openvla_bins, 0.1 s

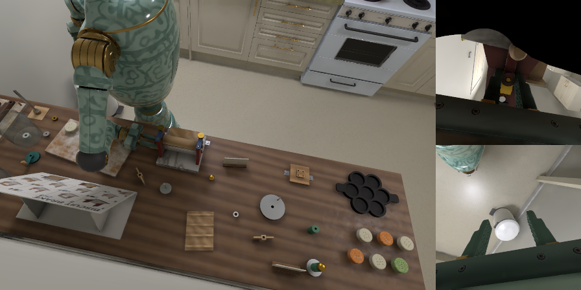R -670 -500 1208, -25 57 78, -76 39 -53, 59. L -279 -11 1069, 96 27 10, 19 -85 48, 21. Base. Camera 1014, 8 -48 -87

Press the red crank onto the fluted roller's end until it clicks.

128 128 128 128 128 128 137 126 128 128 128 128 128 0 128 128 128
